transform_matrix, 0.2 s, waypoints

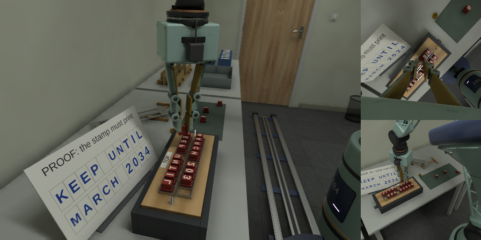R 612 100 151, 1 -3 -100, -85 -52 1, 18. Base. Camera 512 624 413, 18 -88 -43, -98 -21 3
matrix: 0.523 -0.852 0.010 0.612 -0.852 -0.523 -0.028 0.100 0.029 0.006 -1.000 0.151; gripper: 0.018
base: 0.000 0.000 0.000

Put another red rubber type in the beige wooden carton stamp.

matrix: 0.334 -0.942 -0.001 0.597 -0.942 -0.334 -0.002 0.166 0.002 0.002 -1.000 0.160; gripper: 0.009
